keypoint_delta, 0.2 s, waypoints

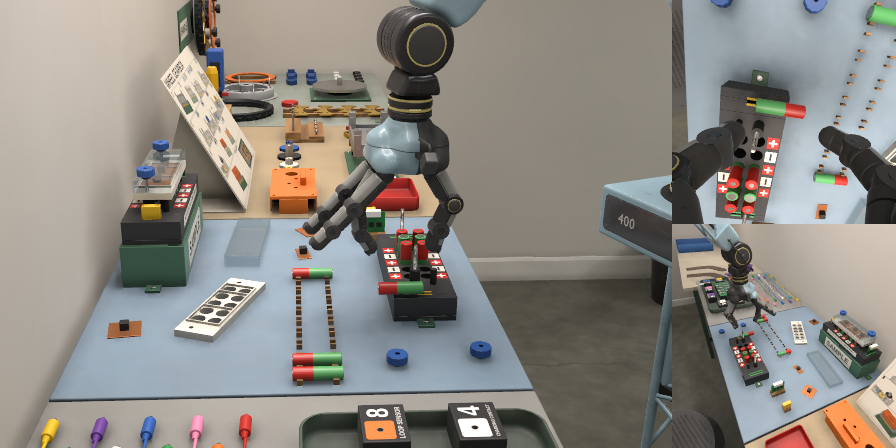R 93 434 1105, -3 100 0, -98 -3 -18, 69, tips 0 -49 176, 30 124 158, 0 44 178, -30 124 158. Camera 558, 0 35 94, 100 0 0

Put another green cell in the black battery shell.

R493497502477499515527501478t500510500i500501500m500489500r500501499
